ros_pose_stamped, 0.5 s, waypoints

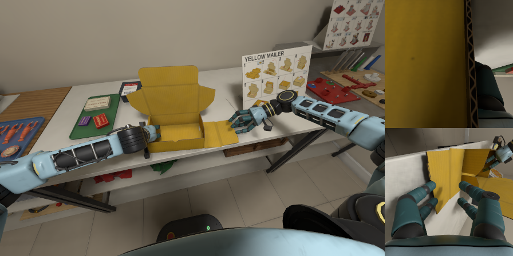R 473 -280 50, 8 81 -58, 5 58 82, 40, tips 19 -31 131, 19 26 131, -19 25 131, -19 -31 132. L 519 105 38, 70 -5 -71, 4 100 -3, 3, tips 18 13 129, 19 -6 127, -19 -8 128, -19 12 129. Base. Head -10 50. Camera 126 -17 503, 63 -11 -77, -18 -98 0
right_pose: {position: {x: 0.4734, y: -0.2805, z: 0.0498}, orientation: {x: 0.038, y: 0.888, z: 0.458, w: 0.023}}
right_gripper: {position: 0.0403}
right_thumb: {thumb_x: 0.0187, thumb_y: -0.0308, thumb_z: 0.1313}
right_index: {index_x: 0.0186, index_y: 0.0257, index_z: 0.1309}
right_middle: {middle_x: -0.0186, middle_y: 0.0253, middle_z: 0.1311}
right_ring: {ring_x: -0.0186, ring_y: -0.0308, ring_z: 0.1318}
left_pose: {position: {x: 0.5191, y: 0.1048, z: 0.0376}, orientation: {x: 0.014, y: 0.926, z: -0.021, w: 0.378}}
left_gripper: {position: 0.0033}
left_thumb: {thumb_x: 0.0184, thumb_y: 0.0135, thumb_z: 0.1290}
left_index: {index_x: 0.0186, index_y: -0.0060, index_z: 0.1274}
left_middle: {middle_x: -0.0186, middle_y: -0.0078, middle_z: 0.1278}
left_ring: {ring_x: -0.0186, ring_y: 0.0117, ring_z: 0.1289}
base: {forward: 0.0000, left: 0.0000, turn_left: 0.000}
head: {pan: -0.182, tilt: 0.878}

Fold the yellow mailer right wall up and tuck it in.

right_pose: {position: {x: 0.4777, y: -0.2364, z: 0.0920}, orientation: {x: 0.042, y: 0.932, z: 0.358, w: 0.016}}
right_gripper: {position: 0.0144}
right_thumb: {thumb_x: 0.0187, thumb_y: -0.0176, thumb_z: 0.1285}
right_index: {index_x: 0.0186, index_y: 0.0123, index_z: 0.1272}
right_middle: {middle_x: -0.0186, middle_y: 0.0124, middle_z: 0.1274}
right_ring: {ring_x: -0.0186, ring_y: -0.0124, ring_z: 0.1270}
left_pose: {position: {x: 0.5207, y: 0.1041, z: 0.0324}, orientation: {x: 0.014, y: 0.918, z: -0.017, w: 0.397}}
left_gripper: {position: 0.0000}
left_thumb: {thumb_x: 0.0185, thumb_y: -0.0038, thumb_z: 0.1204}
left_index: {index_x: 0.0186, index_y: 0.0148, index_z: 0.1142}
left_middle: {middle_x: -0.0186, middle_y: 0.0155, middle_z: 0.1129}
left_ring: {ring_x: -0.0186, ring_y: -0.0137, ring_z: 0.1143}
base: {forward: 0.0002, left: 0.0001, turn_left: 0.000}
